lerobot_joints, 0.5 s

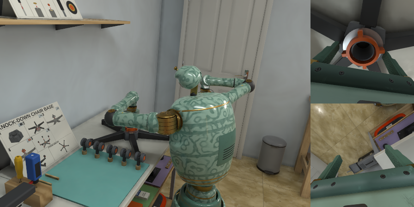R joints 61 113 -37 133 142 -105 61, 328 -429 161, 0 -1 -100, 0 100 -1, 110. L joints 97 26 -79 95 125 -123 -68, 540 99 72, 0 2 -100, 2 -100 -2, 110. Torso joints 189. Base. Camera -636 1159 791, 64 -70 -32, -72 -69 7
{"right_j1.pos": 60.7, "right_j2.pos": 113.0, "right_j3.pos": -36.6, "right_j4.pos": 133.3, "right_j5.pos": 141.5, "right_j6.pos": -104.8, "right_j7.pos": 60.6, "right_grip.pos": 100, "left_j1.pos": 96.6, "left_j2.pos": 25.5, "left_j3.pos": -78.9, "left_j4.pos": 95.4, "left_j5.pos": 124.5, "left_j6.pos": -122.7, "left_j7.pos": -68.0, "left_grip.pos": 100, "t1.pos": 188.8, "forward.pos": 0.0, "left.pos": 0.0, "turn_left.pos": 0.0}

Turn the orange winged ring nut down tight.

{"right_j1.pos": 60.7, "right_j2.pos": 113.0, "right_j3.pos": -36.6, "right_j4.pos": 133.3, "right_j5.pos": 141.5, "right_j6.pos": -104.8, "right_j7.pos": 60.6, "right_grip.pos": 100, "left_j1.pos": 105.8, "left_j2.pos": 26.3, "left_j3.pos": -91.0, "left_j4.pos": 95.1, "left_j5.pos": 125.4, "left_j6.pos": -109.8, "left_j7.pos": -9.1, "left_grip.pos": 100, "t1.pos": 188.8, "forward.pos": -0.1, "left.pos": 0.1, "turn_left.pos": 0.0}
